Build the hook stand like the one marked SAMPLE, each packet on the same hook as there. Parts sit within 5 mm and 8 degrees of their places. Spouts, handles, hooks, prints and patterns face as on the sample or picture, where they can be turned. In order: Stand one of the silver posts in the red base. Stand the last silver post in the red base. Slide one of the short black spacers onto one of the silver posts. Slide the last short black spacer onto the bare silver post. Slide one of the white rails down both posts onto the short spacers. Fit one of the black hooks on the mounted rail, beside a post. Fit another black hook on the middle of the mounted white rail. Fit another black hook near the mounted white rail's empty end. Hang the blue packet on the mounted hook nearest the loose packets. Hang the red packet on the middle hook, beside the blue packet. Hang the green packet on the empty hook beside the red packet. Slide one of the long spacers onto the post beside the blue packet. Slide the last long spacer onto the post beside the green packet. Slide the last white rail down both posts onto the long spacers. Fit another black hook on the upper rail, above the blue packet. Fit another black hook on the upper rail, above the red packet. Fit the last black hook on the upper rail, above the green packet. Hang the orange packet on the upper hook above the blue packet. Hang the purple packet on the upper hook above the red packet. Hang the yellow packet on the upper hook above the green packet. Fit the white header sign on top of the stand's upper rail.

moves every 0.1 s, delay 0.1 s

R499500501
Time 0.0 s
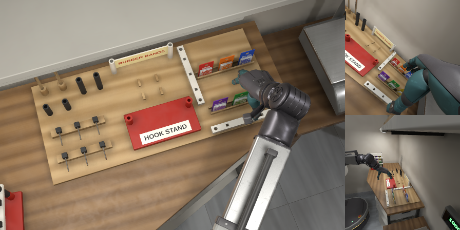C569 R548775371500600500460500592093t515490622i521603619m504605623r487605619l472601598e553729325

hold
Ri501500500r500493502l500498501
Ri502500500m501500500r500464501l501481507
Rm502500500r501441485l504457503
Ri502500500m502500500r503437465l509439482
Rr505459461l509450468
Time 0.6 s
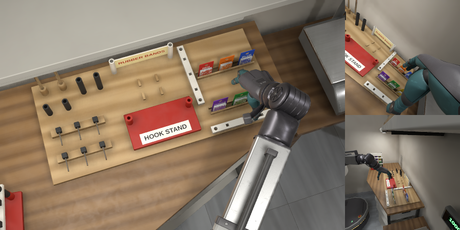C569 R548775372500600500460500592093t515490622i523603619m505605623r487573621l472583605e553730325

Rr503483470
Rr501497490l503492483
Rr500499493l502498494
R498500500498500501500t500504500i500497501m500496500l501499497
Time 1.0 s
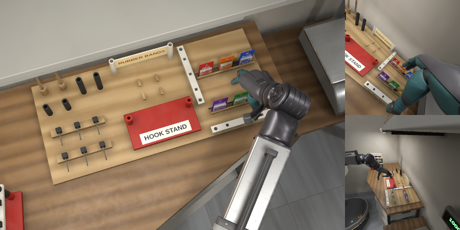C569 R548775372500600500460500592093t515490622i524603619m506605623r491532581l481533574e553730325

R496500499496500504500t500507500i500494502m500493500
R487499497494500507500t500510500i500491503m500490500
R474498494491500510500t500511500i500492502m500489500
R463497491490500512500t500511500i500491502m500489500
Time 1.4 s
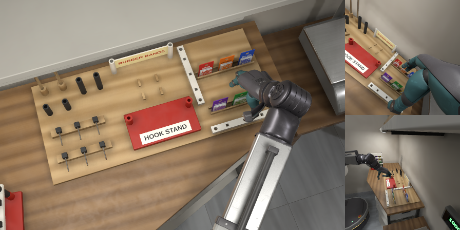C569 R546774370494600495460502592087t515497622i524598621m506599623r491532578l481532571e553729326

R456497489489501513500t500512500i500491501m500488500
R453496488489501513500t500510500i500490501m500488500
R452496488489500513500t500508500m500495500
R452497488489500513500t500505500i500494500m500496500
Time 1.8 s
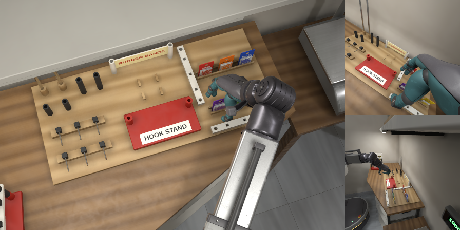C569 R527773365476595480460510591061t515510622i524586623m506585623r491532578l481532571e545729328

R452498488489500513500t500497500i500498500m500498500l501500500
R452498488489500513500t501509499i499492500m500490499r500499496l501499497
R451497488489501513500t500497500i500498500m500499500r500500499l501500500
R452497488489501513500t500501500
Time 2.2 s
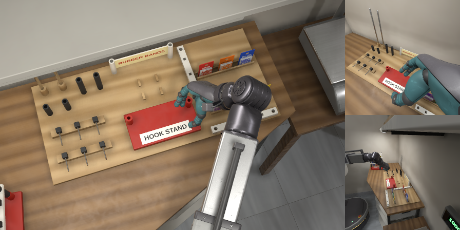C569 R506771359459584465457516589052t515513622i524581623m506579623r491532578l482532570e534731329

R452498488489500513500t499498500i500502500r500500501
R452498488488500513500
R451498489488501514500
R451498489488501514500
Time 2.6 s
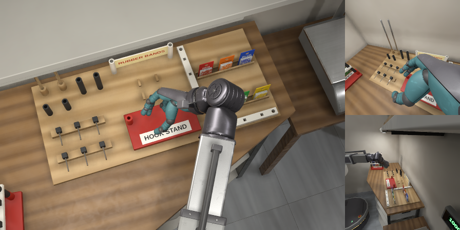C569 R484770352444568452454523586050t515515622i524580623m506580623r491531578l482532570e523736329

R452498488488501513500
R456498489489501512500
R462498491491501511500
R471499493494501508500
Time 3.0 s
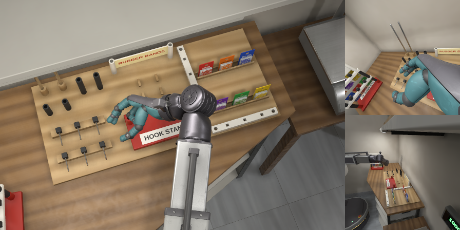C569 R463768346433547442450529582050t515515622i523580623m506580623r491531578l482532570e510742328

R480500495496501505500
R488500498
R495499500
hold
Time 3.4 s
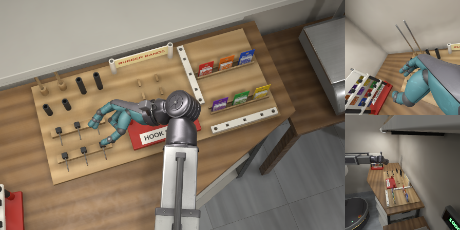C569 R453767344429537440448530580050t515515622i523580623m506580623r491531578l482532570e504746326

hold
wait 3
R500501501
hold
hold
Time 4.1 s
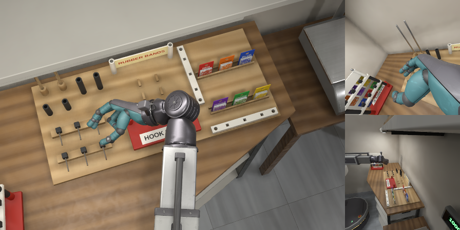C569 R453767344429537440448530580050t515515622i523580623m506580623r491531578l482532570e504746326

R500500502t500501500m500499500
R499501504501503502500t500504500i500497500m500496500
R498503508501506504500t500505500i500496500m500495500
R494507517502509506500i500496500m500495500
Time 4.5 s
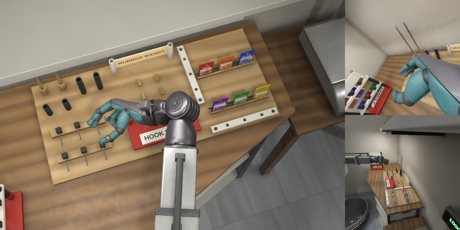C569 R453768345426536443450528582046t515517622i523579623m506578623r491531578l482532570e504746326

R489512529503512507500i500495500m500495500
R486516538502514508500i500494500m500496500
R485518543502514508500t500501500
R485519544503514508500t500504500
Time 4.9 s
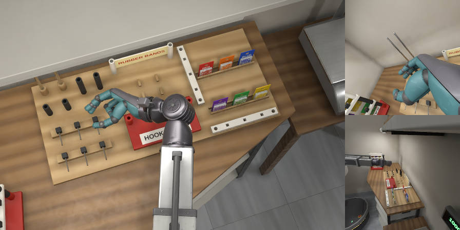C569 R448773359414529458463521590037t515520622i523572623m506572623r491531578l482532570e502754328

R484519545504514507500t500502500i500498500m500498500
R483518544505513507500t500508498i500496499m500495498r500499498l501500499
R480517543505513507500t500502500i500501500m501500500r500500499l500500501
R478517543506514507500r499500500
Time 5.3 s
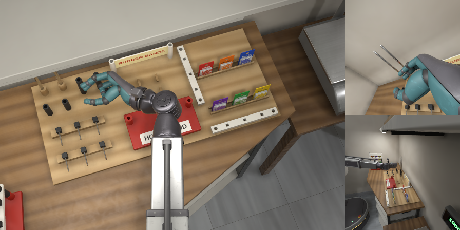C569 R440780378405521476478511597029t515525621i523568623m506569622r491531578l482532570e496766337

R475517541507514507500m500503501r500500501
R472515538507514508500i500501500
R470513534506514508500
R472510525505513507500r500500499
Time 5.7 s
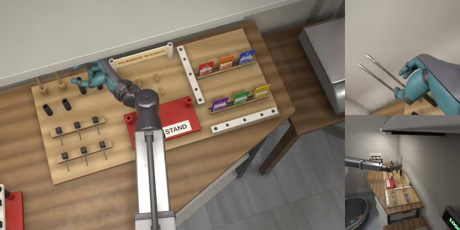C569 R429786396401511497497500600032t515524622i523571623m506571623r491531579l481532571e485779345

R475506516504511505500
R476504509502506503500
R476502504501502501500
R479501502
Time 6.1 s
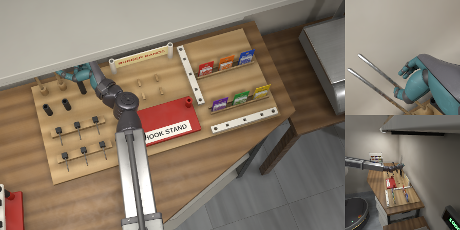C569 R418789403401505509509496600032t515524622i523571623m506571623r491531578l481532571e472786347

R484500502
R492500501
hold
R500500500
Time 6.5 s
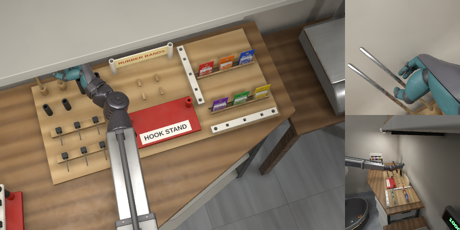C569 R412789403401505510509495599032t515524622i523571623m506571623r491531578l481532571e465787347

hold
R500500501
R499500501
R498500500
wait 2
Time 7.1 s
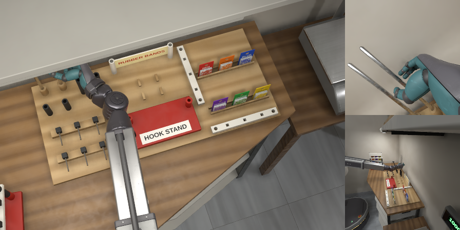C569 R411789403401505510509495599032t515524622i523571623m506571623r491531578l481532571e465787347

hold
Rt501509501i498497500m498496501
Rt501510500i499493499m498494499
Rt501511500i499492499m498493499
Rt501513498i500492498m499492497
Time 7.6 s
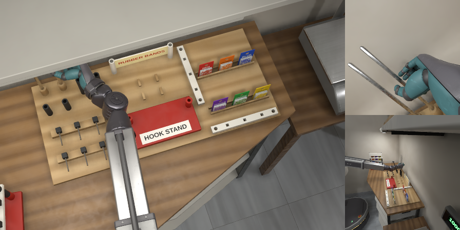C569 R411789403401505510509495599021t516531623i522567623m504567623r491531578l481532571e465787347

Rt501511498i499493498m500493498
Ri499494498m500493498
Rt501507498i499496499m501494498
Rt501511496m501494498
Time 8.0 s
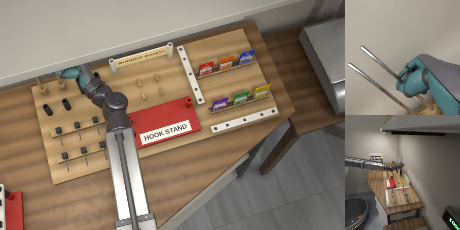C569 R411789403401505510509495599006t517539622i522561621m504560621r491531578l481532571e465787347

R500500501t502514495i500497500
Rt501516494
Rt501516494
Rt501516494
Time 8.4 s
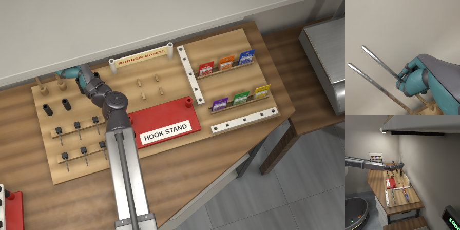C569 R411789403401505510509495599005t517541622i522562622m505561621r491531578l481532571e465787347

R500498500
R500491500
R500483500
R500478500
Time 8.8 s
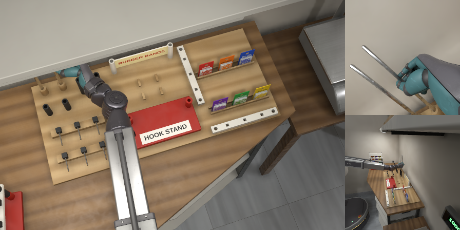C569 R411786403401505510509495599005t517542622i522563622m505562622r491531578l481532571e465785347

R501476500
R504471500
R509468499
R520464497
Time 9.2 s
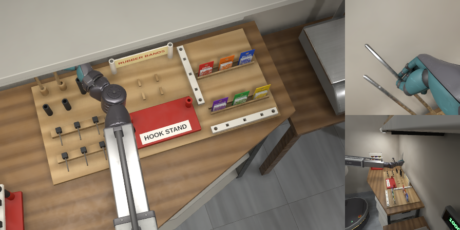C569 R412775403401505510509495599005t517543622i522564622m505562622r491531578l481532571e465776347

R532464495
R541468494
R546473493
R548479493
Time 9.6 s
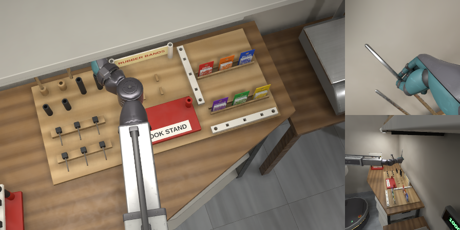C569 R427760401401505510510495599005t517543622i522564622m505562622r491531578l481532571e476763344

R550482494
R551486494
R552488494
R551492493
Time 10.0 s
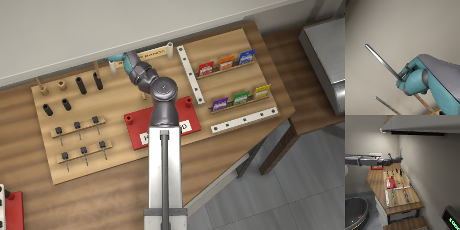C569 R449753398401505510510495599005t517543622i522564622m505562622r491531578l481532571e495756340

R551494493
R552496493
R552499493
R553502493
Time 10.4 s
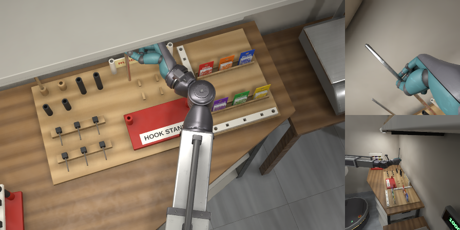C569 R473750394401505510510495599005t517543622i522564622m505562622r491531578l481532571e514754337

R552504493
R551507493501500500500
R550511492
R547517492
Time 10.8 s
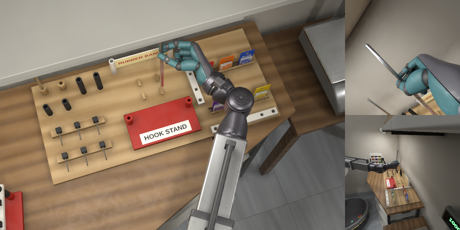C569 R496753391401505510510495599005t517543622i522564622m505562622r491531578l481532571e534755334

R542522492
R530526494
R518529497
R508524499
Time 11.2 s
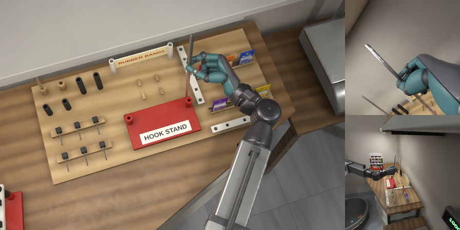C569 R512763388401504510510494599005t517543622i522564622m505562622r491531578l481532571e549763332

R502518500
R499509501
R499503501
hold
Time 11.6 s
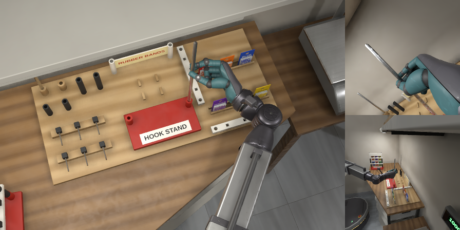C569 R514769388401504510510495599005t517543622i522564622m505562622r491531578l481532571e551770332

hold
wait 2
R498500500
hold
hold
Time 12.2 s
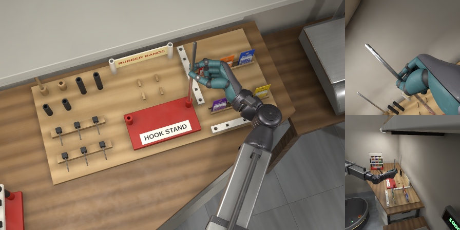C569 R513770387401504510510495599005t517543622i522564622m505562622r491531578l481532571e551770332

hold
R499501501501501499500
R499503501
R499504500502500500500
R499505500503500500500
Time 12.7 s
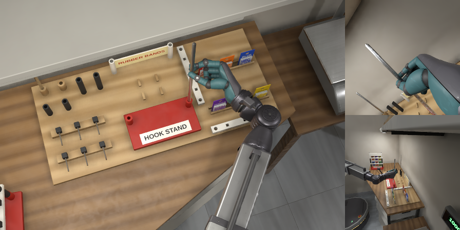C569 R513770387401505511510493599005t517543622i522564622m505562622r491531578l481532571e551771331

R499505501503500499500
R499505501502500499500
R499505500502500500500
R499505500502500500500
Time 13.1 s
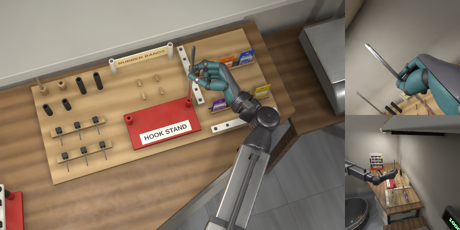C569 R513773387401505511510489599005t517543622i522564622m505562622r491531578l481532571e551773332

R499505500
R499505501501500500500
R500505501
R500505501501500499500
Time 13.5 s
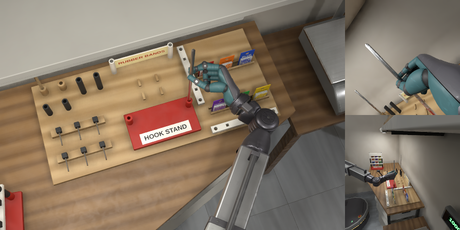C569 R513775387401505511510487599005t517543622i522564622m505562622r491531578l481532571e551776332

R499505500
R499505500500500500500
R499505501
R500505501
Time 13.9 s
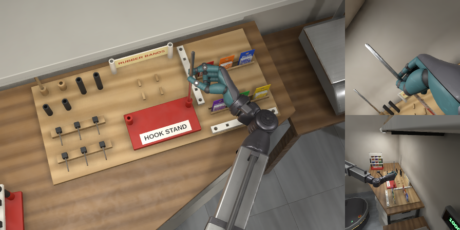C569 R513777387401505511510486599005t517543622i522564622m505562622r491531578l481532571e551778332

R500504500
R499502500
hold
hold
hold
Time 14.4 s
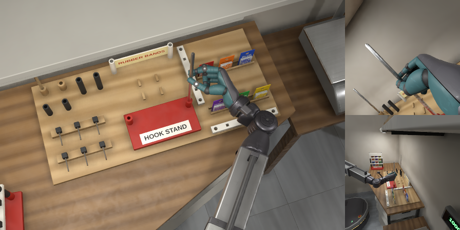C569 R513778387401505511510486599005t517543622i522564622m505562622r491531578l481532571e551779332

R500507501
R500513501
R499515501
R499513500
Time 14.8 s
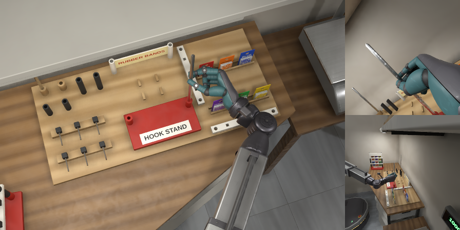C569 R513782387401505511510486599005t517543622i522564622m505562622r491531578l481532571e551782332

R499508500
hold
R500500501
hold
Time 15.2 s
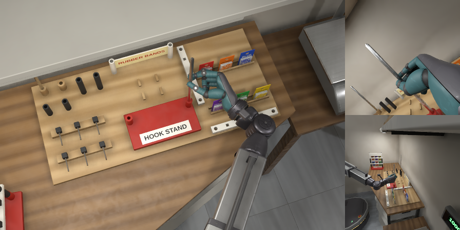C569 R513785387401505511510486599005t517543622i522564622m505562622r491531578l481532571e551785332

hold
hold
Rt499501499i500497499m500497498
Rt499500500i500499500m500501500
Rt500499500i500501500
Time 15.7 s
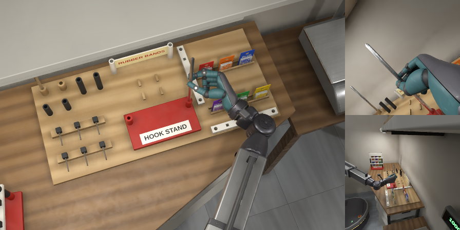C569 R513785387401505511510486599006t517542622i522564622m505561621r491531578l481532571e551785332

hold
Rt501500499i500502500m500501500
Rm500502500
Rt500495499i500505500m500505500
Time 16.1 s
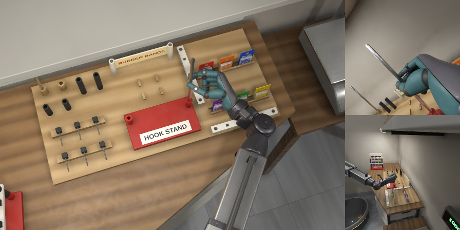C569 R513785387401505511510486599009t517541622i522566622m505563622r491531578l481532571e551785332

Rt499488500i501509500m501509500
Rt498485501i501509501m501508501
hold
Rt499494500i501501500m501501501
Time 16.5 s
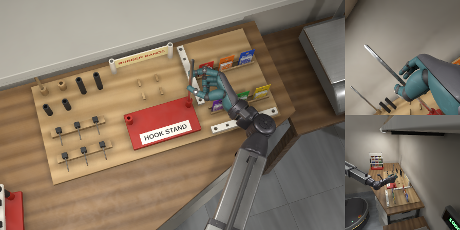C569 R513785387401505511510486599029t516529622i523574623m505572622r491531578l481532571e551785332

hold
Ri501498500m501498500
Ri500498500
Ri500497500
Ri500497500
Ri500497500
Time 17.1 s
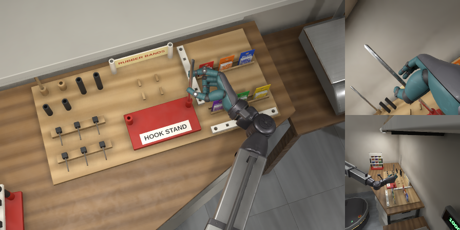C569 R513785387401505511510486599031t515525622i524572623m507571623r491531578l481532571e551785332

hold
hold
R508500500t500499500i500501500
R518499498
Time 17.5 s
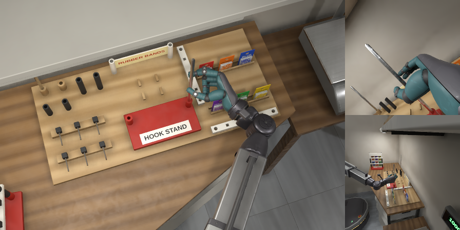C569 R513785387401505511510486599030t515525622i524570623m507571623r491531578l481532571e551785332

R525498496m500501500
R525496492
R517493481500502499500
R502491470500504498500
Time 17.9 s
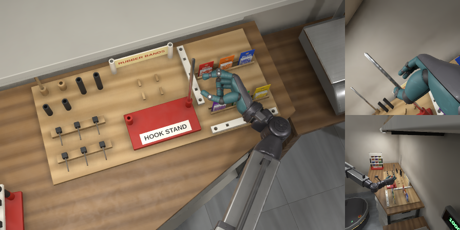C569 R524783384401506512511486598032t515525622i524571623m507571623r491531578l481532571e559784330

R481491468501504498500
R462494473501502498500
R451498483500501499500
R448501493499501499500
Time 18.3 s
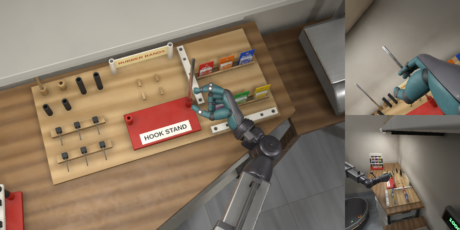C569 R514780372402508517515485598032t515525622i524571623m507572623r491531578l481532571e551780315

R447503501499500500500
R447504505499499500500
R447504510498499500500
R448504513498499501500
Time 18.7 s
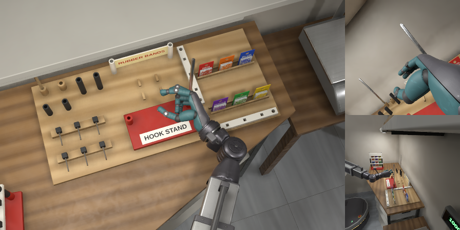C569 R491782372402509516515486598032t515525622i524571623m507572623r491531578l481532571e532780313

R449505516498499501500
R450506518498499501500
R451505520498499501500
R451505521498499501500
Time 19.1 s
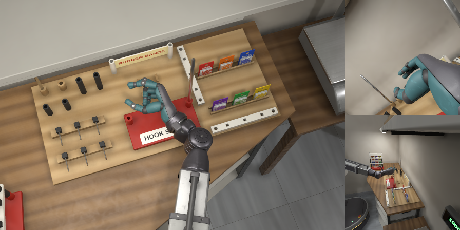C569 R468784378401507514513490599032t515525622i524571623m507572623r491531578l481532571e514781319

R451505521498499501500
R451505521498499501500
R451505521498499500500
R450504520498499500500
